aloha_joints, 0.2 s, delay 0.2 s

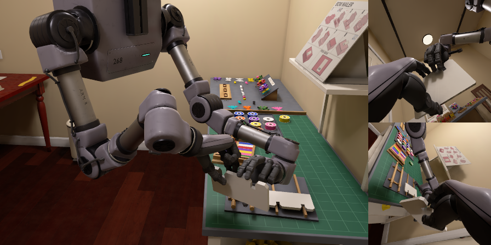R joints 12 -1 124 50 -99 -70, 481 -109 271, 43 23 -87, 1 96 26, 24, tips 15 27 124, 22 66 125, 5 66 125, -11 40 66, -27 38 60. L joints 32 -8 52 106 -88 -98, 526 -94 241, 0 -97 -26, 0 26 -97, 80, tips 15 0 125, 25 -95 126, 5 -95 126, -12 -43 56, -28 -40 51. Torso joints 521. Base. Camera 776 -698 670, -54 75 -38, 81 58 0
[0.560, -0.141, 0.899, 1.842, -1.528, -1.706, 0.83, 0.015, 0.000, 0.125, 0.025, -0.095, 0.126, 0.005, -0.095, 0.126, -0.012, -0.043, 0.056, -0.028, -0.040, 0.051, 0.201, -0.025, 2.172, 0.866, -1.725, -1.218, 0.25, 0.015, 0.027, 0.124, 0.022, 0.066, 0.125, 0.005, 0.066, 0.125, -0.011, 0.040, 0.066, -0.027, 0.038, 0.060, 0.521, 0.000, 0.000, 0.000]

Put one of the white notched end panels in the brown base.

[0.559, -0.141, 0.900, 1.842, -1.528, -1.705, 0.68, 0.016, -0.020, 0.125, 0.024, -0.084, 0.127, 0.005, -0.084, 0.125, -0.012, -0.042, 0.056, -0.027, -0.039, 0.052, 0.199, -0.042, 2.138, 0.845, -1.707, -1.253, 0.12, 0.015, 0.032, 0.124, 0.022, 0.060, 0.125, 0.005, 0.057, 0.125, -0.011, 0.040, 0.066, -0.027, 0.038, 0.060, 0.521, 0.000, 0.000, 0.000]
